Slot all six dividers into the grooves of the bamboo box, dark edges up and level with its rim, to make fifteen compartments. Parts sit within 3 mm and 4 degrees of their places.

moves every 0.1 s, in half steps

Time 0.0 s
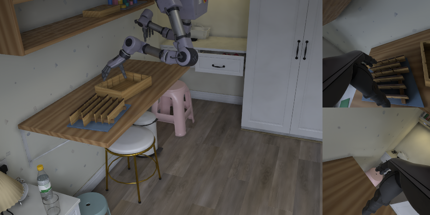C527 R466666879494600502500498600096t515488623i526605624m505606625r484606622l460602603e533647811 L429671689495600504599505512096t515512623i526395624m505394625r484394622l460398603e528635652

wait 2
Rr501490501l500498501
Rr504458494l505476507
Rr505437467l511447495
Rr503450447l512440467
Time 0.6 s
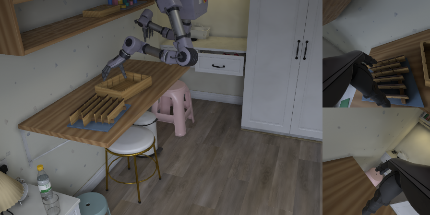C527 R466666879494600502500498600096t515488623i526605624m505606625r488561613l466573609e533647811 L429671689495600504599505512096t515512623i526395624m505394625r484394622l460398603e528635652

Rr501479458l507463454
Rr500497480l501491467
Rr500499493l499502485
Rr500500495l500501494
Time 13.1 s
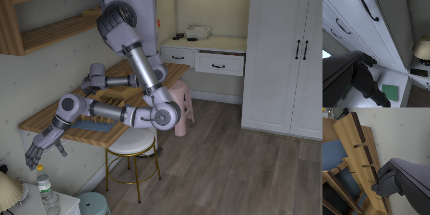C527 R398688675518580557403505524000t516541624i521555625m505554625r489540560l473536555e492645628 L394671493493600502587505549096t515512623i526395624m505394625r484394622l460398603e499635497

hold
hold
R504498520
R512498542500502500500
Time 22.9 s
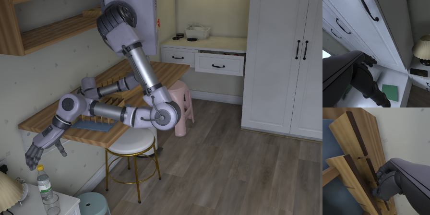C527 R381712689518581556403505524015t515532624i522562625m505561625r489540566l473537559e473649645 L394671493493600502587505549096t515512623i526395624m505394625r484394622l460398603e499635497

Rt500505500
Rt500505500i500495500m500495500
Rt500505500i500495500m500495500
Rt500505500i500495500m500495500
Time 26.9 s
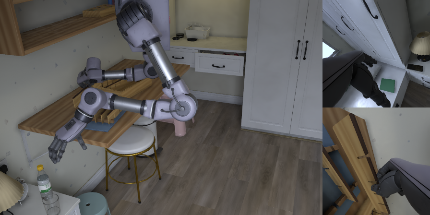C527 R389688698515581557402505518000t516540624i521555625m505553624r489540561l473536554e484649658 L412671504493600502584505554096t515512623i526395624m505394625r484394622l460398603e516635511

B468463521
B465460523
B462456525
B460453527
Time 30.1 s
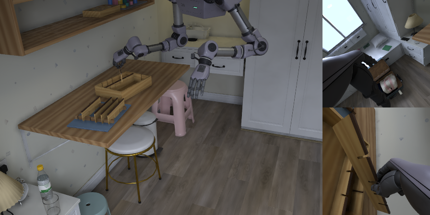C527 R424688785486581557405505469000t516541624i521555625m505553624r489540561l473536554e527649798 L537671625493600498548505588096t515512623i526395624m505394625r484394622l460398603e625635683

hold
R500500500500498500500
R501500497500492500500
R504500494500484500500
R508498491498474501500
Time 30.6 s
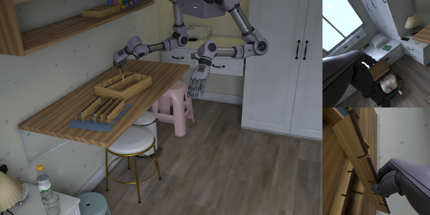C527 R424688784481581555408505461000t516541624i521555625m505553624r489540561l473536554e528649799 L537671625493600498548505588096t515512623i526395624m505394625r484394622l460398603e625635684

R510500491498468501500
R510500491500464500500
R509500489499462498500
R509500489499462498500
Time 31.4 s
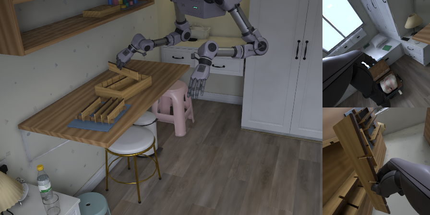C527 R427688779456582537442505418000t516541624i521555625m505553624r489540561l473536554e534644815 L537671625493600498548505588096t515512623i526395624m505394625r484394622l460398603e625635683

R509500489497462499500
R510500491498462501500
R508500491500464500500
R508500491499462498500
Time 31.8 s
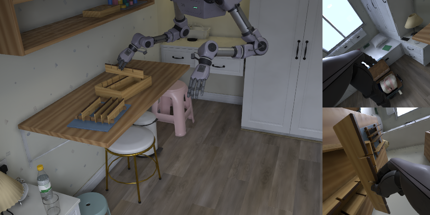C527 R429688776447582523467505406000t516541624i521555625m505553624r489540561l473536554e532640824 L537671625493600498548505588096t515512623i526395624m505394625r484394622l460398603e625635683

R507500489497462499500
R508500491497462499500
R508500491499462498500
R505498490499462498500
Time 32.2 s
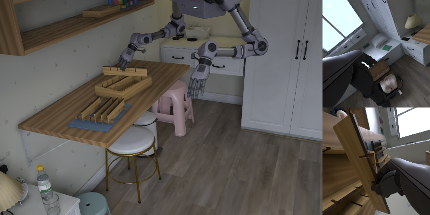C527 R430688774443582507495505400000t516541624i521555625m505553624r489540561l473536554e526635835 L537671625493600498548505588096t515512623i526395624m505394625r484394622l460398603e625635683

R505498490499462498500
R506500492497462499500
R506500492497462499500
R505500490500462500500
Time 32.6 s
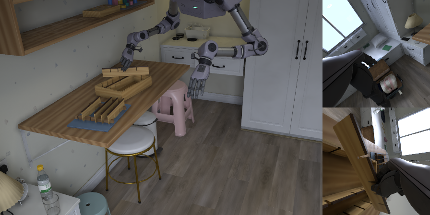C527 R432688771444582490523504403000t516540624i521555625m505553624r489540561l473536554e517629843 L537671625493600498548505588096t515512623i526395624m505394625r484394622l460398603e625635683

R505500490500462500500
R505500490499462498500
R504498492499462498500
R505498490499462498500
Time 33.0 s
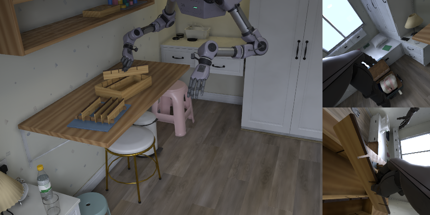C527 R433688768449582475550504413000t516541624i521555625m505553624r489540561l473536554e508626845 L537671625493600498548505588096t515512623i526395624m505394625r484394622l460398603e625635684

R505500490499462498500
R505500488499462498500
R503500489499462498500
R503500491499462498500
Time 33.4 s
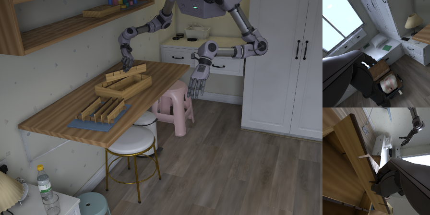C527 R434688765459582461572503431000t516541624i521555625m505553624r489540561l473536554e501627842 L537671625493600498548505588096t515512623i526395624m505394625r484394622l460398603e625635684

R503502491500464500500
R503508491500464500500
R503516491500466500500
R502526493502476499500
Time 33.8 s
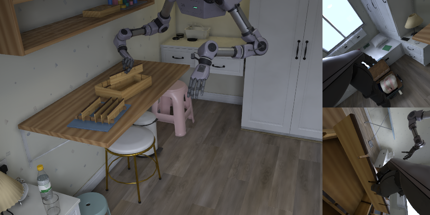C527 R435690763469582452586503449000t516541624i521555625m505553624r489540561l473536554e497632834 L537671625493600498548505588096t515512623i526395624m505394625r484394622l460398603e625635684

R503532495501486497500
R501522497499494498500
R499508498500498500500
hold
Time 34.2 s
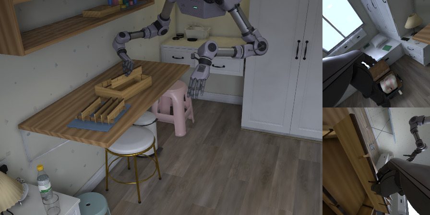C527 R436694762473582450589503455000t516541624i521555625m505553624r489540561l473536554e496635828 L537671625493600498548505588096t515512623i526395624m505394625r484394622l460398603e625635684

hold
hold
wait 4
R500502500
R498506501503498501500
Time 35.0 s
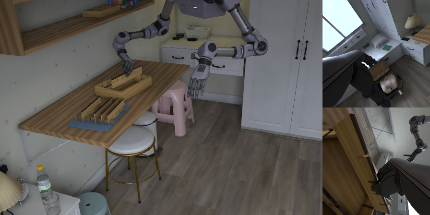C527 R436695762473582450589503455000t516541624i521555625m505553624r489540561l473536554e496635828 L537671625493600498548505588096t515512623i526395624m505394625r484394622l460398603e625635684

R497506499
R497504499
R498510501
R501518502
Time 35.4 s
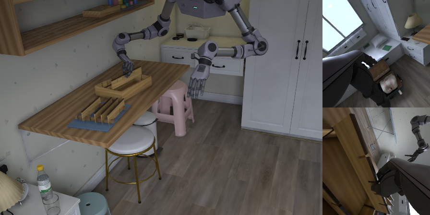C527 R435697762473583451590504456000t516540624i521555625m505553624r489540561l473536554e496636826 L537671625493600498548505588096t515512623i526395624m505394625r484394622l460398603e625635684

R502514499
hold
hold
R500518500
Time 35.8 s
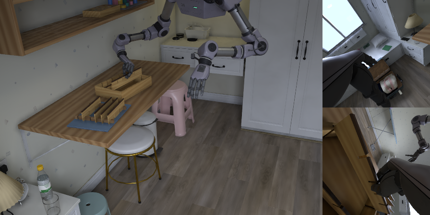C527 R435698762473583451590504456000t516541624i521555625m505553624r489540561l473536554e497637825 L537671625493600498548505588096t515512623i526395624m505394625r484394622l460398603e625635684

R500536500
R499546498499500498500
R500546500
R500546500
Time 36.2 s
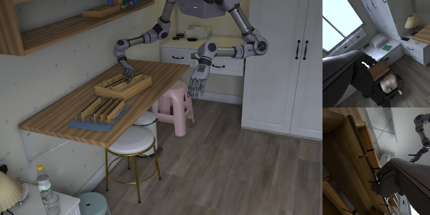C527 R436707763473583451590503456000t516540624i521555625m505553624r489540561l473536554e496640820 L537671625493600498548505588096t515512623i526395624m505394625r484394622l460398603e625635684

R499538498498500501500
R500522500
hold
R500500500502500499500
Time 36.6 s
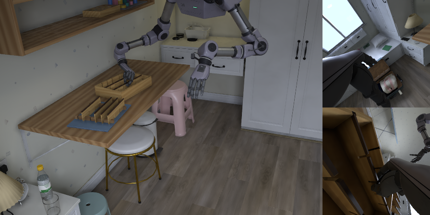C527 R435712762473582450590503456000t516540624i521555625m505553624r489540561l473536554e496641817 L537671625493600498548505588096t515512623i526395624m505394625r484394622l460398603e625635684

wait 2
Rt504524489i499486494m500488494
R499500498t501509497i500495498m500496498
Rt500499500i500501500m500501500
hold
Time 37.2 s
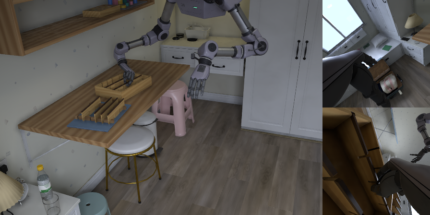C527 R435712762473583450590503456002t516539624i521557626m505555625r489540561l473536554e496641816 L537671625493600498548505588096t515512623i526395624m505394625r484394622l460398603e625635684

Ri500501500
R500496500t500500499m500501500
R500480500t500498500i500503500m500503500
R501460496t500494500i500505500m500507500r500500502l500500502
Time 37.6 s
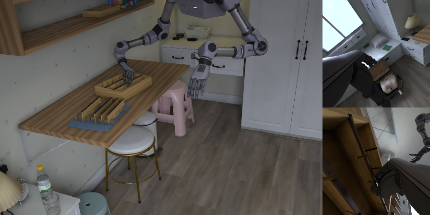C527 R435709762473583450590503456006t516537624i521559626m505557625r489540561l473536554e496641818 L537671625493600498548505588096t515512623i526395624m505394625r484394622l460398603e625635684

R500446479500498500500t500494500m500506500r500500503l500501503
R498442454498496501500r500500504l500501504
R496456428499494503500
R496476409499492503500r500500502l500500502
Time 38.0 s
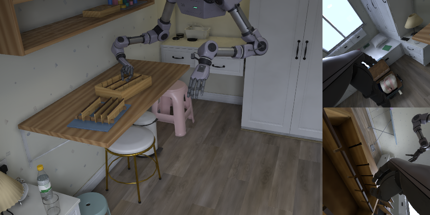C527 R435699751474582449591504459015t516532624i522562626m505562625r489540565l473537558e496642815 L537671625493600498548505588096t515512623i526395624m505394625r484394622l460398603e625635684

R497488398498492501500
R496494396498492501500t499500501
R496498396499492503500
R497498394499492503500
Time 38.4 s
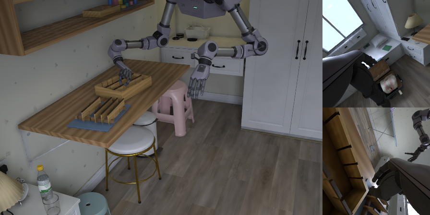C527 R434698728476581446594504465016t515531625i522562626m505562625r489540566l473537559e495646793 L537671625493600498548505588096t515512623i526395624m505394625r484394622l460398603e625635684

R498498396499492503500
R495498399499492503500
R496498396499492503500
R497500400499492503500
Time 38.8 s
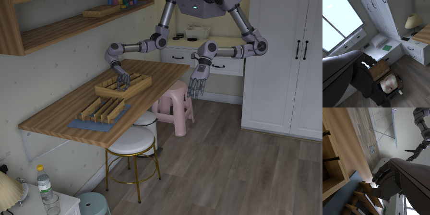C527 R434698706479580444596505471016t515532625i522562626m505562625r489540566l473537559e492644771 L537671625493600498548505588096t515512623i526395624m505394625r484394622l460398603e625635684

R497506406499492503500
R496512415498492501500
R497520440
R499526465501498502500
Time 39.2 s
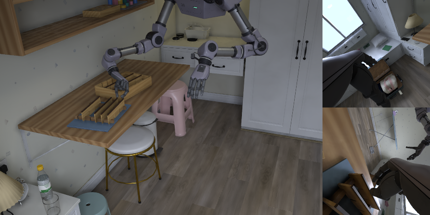C527 R433700690481579442597505475016t515532625i522562626m505562625r489540566l473537559e487637756 L537671625493600498548505588096t515512623i526395624m505394625r484394622l460398603e625635684

R502518487
R501506496
hold
hold
R500518500
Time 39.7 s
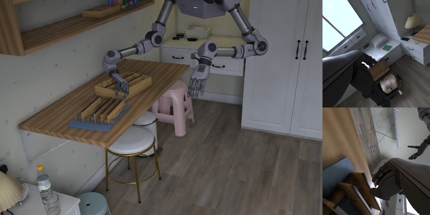C527 R434703689480580443597506476016t515532625i522562626m505562625r489540566l473537559e486636754 L537671625493600498548505588096t515512623i526395624m505394625r484394622l460398603e625635684

R500536500499500498500
R500542500
R498538501
R501522502
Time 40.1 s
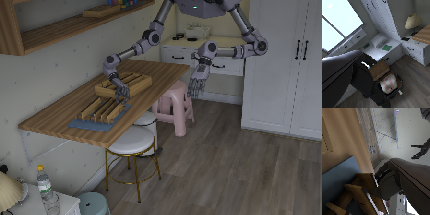C527 R434710688481580442597505476016t515532625i522562626m505562625r489540566l473537559e481633753 L537671625493600498548505588096t515512623i526395624m505394625r484394622l460398603e625635684

hold
hold
hold
Rt500503500i500497500m500499501
Rt500506500i499494500m500496501
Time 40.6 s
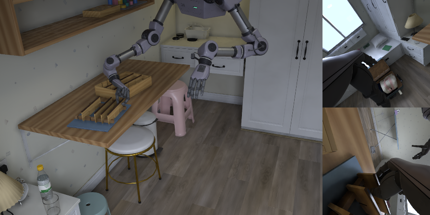C527 R434712689481580442597505475015t515532625i522562626m505562625r489540566l473537559e481633753 L537671625493600498548505588096t515512623i526395624m505394625r484394622l460398603e625635684

Rt500507499i499494499m500495500
Rt500506500i499493500m500494500
Rt500505500i499494500m500494500
Rt500499500i500500499m500494500
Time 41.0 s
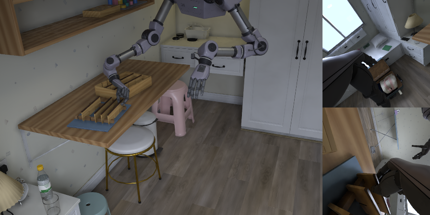C527 R434712689481580442597505476003t514538625i521556627m505555626r489540566l473537559e481633753 L537671625493600498548505588096t515512623i526395624m505394625r484394622l460398603e625635684

R500502500t501508497i500494498m500497498
Rt503523491i499488495m500493495r500501498l500501498
Rt505534484i499483493m500488492r500500497l500500497
Rt505536481i498481491m500485491r500500497
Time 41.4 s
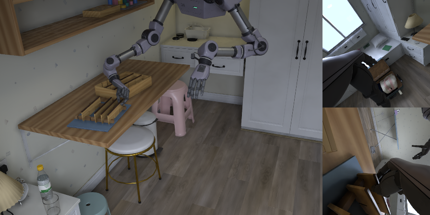C527 R434712689481580442597505476000t514539624i521554626m505554625r489540564l473538558e481633752 L537671625493600498548505588096t515512623i526395624m505394625r484394622l460398603e625635684

Rt506535482i498480491r500500497l500500498
Rt506534482r500500497l500500498
Rt507534482l500499498
hold
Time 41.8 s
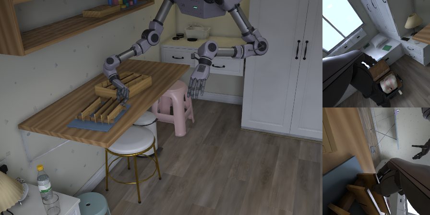C527 R434712689481580442597505476000t514540624i521555626m505554625r489540560l473537555e481633752 L537671625493600498548505588096t515512623i526395624m505394625r484394622l460398603e625635684

hold
hold
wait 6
R500476500
R500448500
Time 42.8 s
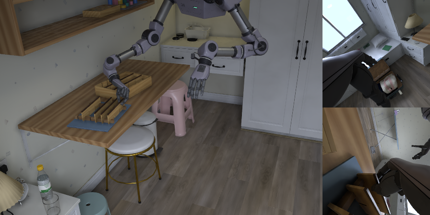C527 R434710689481580442597505476000t515540624i521555626m505554625r489540560l473536554e482634753 L537671625493600498548505588096t515512623i526395624m505394625r484394622l460398603e625635684

R499424498
R497412499
R500420500
R502436499
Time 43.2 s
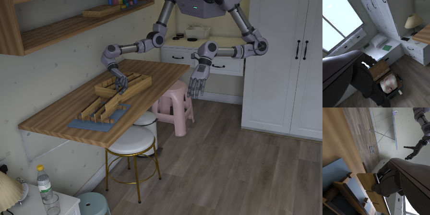C527 R433693689481580443597506475000t515540624i521555626m505554625r489540560l473536554e488638755 L537671625493600498548505588096t515512623i526395624m505394625r484394622l460398603e625635683

R501464497
R499488498
hold
hold
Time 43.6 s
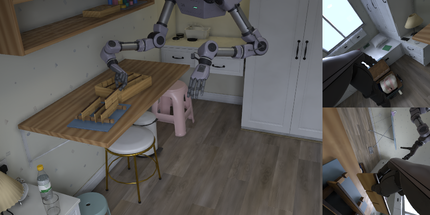C527 R434688689481580443597505475000t515540624i521555626m505554625r489540560l473536554e489638754 L537671625493600498548505588096t515512623i526395624m505394625r484394622l460398603e625635684

R504500511500506500500
R506500525500516500500
R513500540497526499500
R516500549497530499500
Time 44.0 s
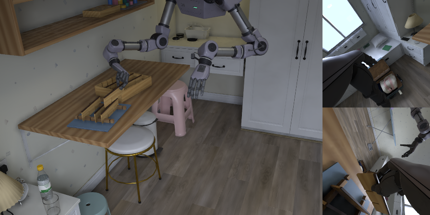C527 R435688693475579445594505465000t515540624i521555626m505554625r489540560l473536554e494642760 L537671625493600498548505588096t515512623i526395624m505394625r484394622l460398603e625635684

R517502558500534500500
R517502558500536500500
R518500555498536501500
R517500560498536501500
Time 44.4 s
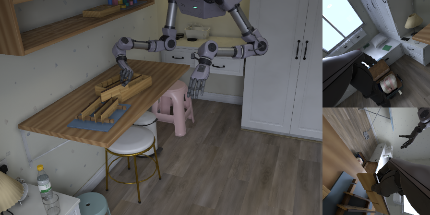C527 R438688706462579453581505442000t515540624i521555626m505554625r489540560l473536554e508648772 L537671625493600498548505588096t515512623i526395624m505394625r484394622l460398603e625635683

R517500560498536501500
R516500556497536499500
R516502556497536499500
R516502556500536500500
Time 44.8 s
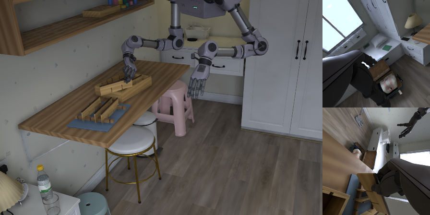C527 R441688719451579464563503422000t515540624i521555626m505554625r489540560l473536554e521650785 L537671625493600498548505588096t515512623i526395624m505394625r484394622l460398603e625635683

R517500558500536500500
R516500556498534501500
R515502558498536501500
R516502556500536500500
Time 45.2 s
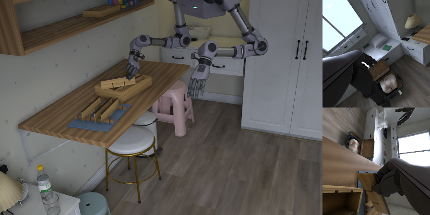C527 R444688732443579477540502408000t515540624i521555626m505554625r489540560l473536554e533649795 L537671625493600498548505588096t515512623i526395624m505394625r484394622l460398603e625635683

R516500556500536500500
R514500556500536500500
R515500558500536500500
R516500556499536503500
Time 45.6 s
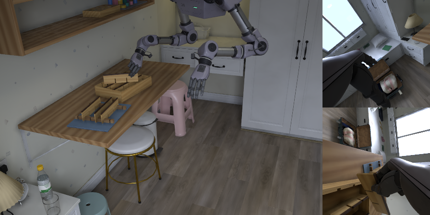C527 R447688745440580493514502401000t515540624i521555626m505554625r489540560l473536554e545645802 L537671625493600498548505588096t515512623i526395624m505394625r484394622l460398603e625635683

R514502556499536503500
R513500555500536500500
R513500555500536500500
R515500554500536500500
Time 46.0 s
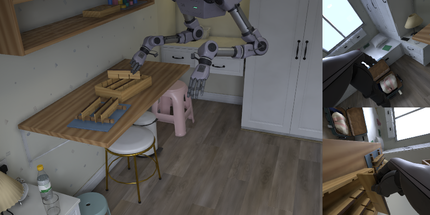C527 R450688758440579509487501401000t515540624i521555626m505554625r489540560l473536554e555640806 L537671625493600498548505588096t515512623i526395624m505394625r484394622l460398603e625635683

R514502556500536500500
R512502557500536500500
R511508553500534500500
R512516549500532500500
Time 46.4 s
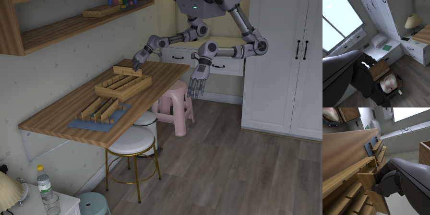C527 R452689769444580522464500407000t515540624i521555626m505554625r489540560l473536554e561636809 L537671625493600498548505588096t515512623i526395624m505394625r484394622l460398603e625635683

R509528535500524500500
R506532519501514502500
R502522508
R501510502502502499500
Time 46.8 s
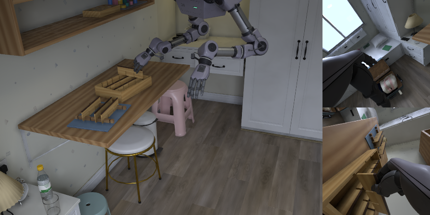C527 R454695776448580530451500413000t515540624i521555626m505554625r489540560l473536554e563635810 L537671625493600498548505588096t515512623i526395624m505394625r484394622l460398603e625635684

hold
hold
R503502501501500502500
R503506501
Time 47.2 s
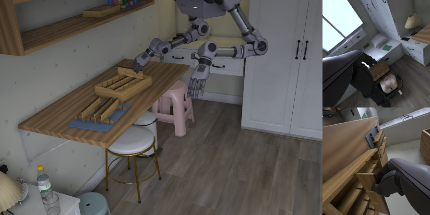C527 R454695776448580530450500413000t515540624i521555626m505554625r489540560l473536554e563635809 L537671625493600498548505588096t515512623i526395624m505394625r484394622l460398603e625635684

R503514501
R500518500
R500514500
hold
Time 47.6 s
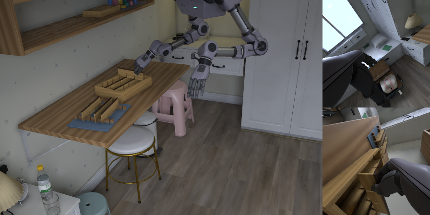C527 R455698776447579530450500413000t515540624i521555626m505554625r489540560l473536554e562635809 L537671625493600498548505588096t515512623i526395624m505394625r484394622l460398603e625635684

hold
hold
R500516500
R500536500
